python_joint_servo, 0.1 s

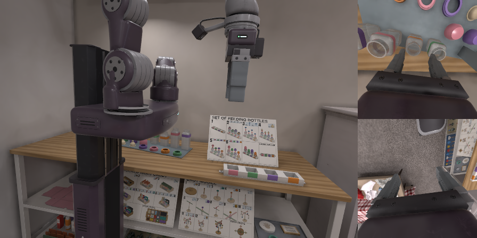R joints 12 -4 10 121 0 53 -12, 330 -247 440, 0 0 -100, 0 100 0, 94. L joints 104 66 4 73 0 37 -25, -64 672 154, 0 0 -100, -99 17 0, 62. Torso joints 861. Base. Camera 289 -684 455, -17 97 -17, 98 18 5
right.servo_j([0.217, -0.075, 0.179, 2.105, 0.000, 0.934, -0.216])
right.gripper.move(0.094)
left.servo_j([1.823, 1.144, 0.074, 1.272, 0.005, 0.653, -0.428])
left.gripper.move(0.062)
torso.move(0.861)
base.move(0.000, 0.000, 0.000)

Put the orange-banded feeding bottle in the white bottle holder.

right.servo_j([0.215, -0.075, 0.179, 2.105, 0.000, 0.934, -0.215])
left.servo_j([1.810, 1.175, 0.080, 1.252, -0.001, 0.634, -0.406])
